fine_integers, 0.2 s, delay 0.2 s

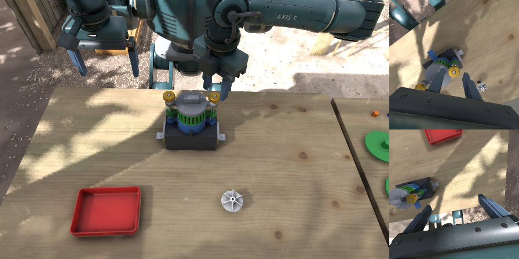R 374 -183 243, 0 0 -100, 0 -100 0, 110. L 392 64 206, -1 0 -100, 69 72 -1, 42. Base. Camera 822 7 640, -58 1 -81, -1 100 2
37401,-18303,24338,-31409,9,9,11000,39190,6368,20621,-11635,-29068,22,4177,0,0,0

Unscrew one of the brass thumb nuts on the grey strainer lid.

37376,-18304,24367,-31410,6,3,11000,39341,6251,18610,-12267,-28807,18,1777,1,-1,0
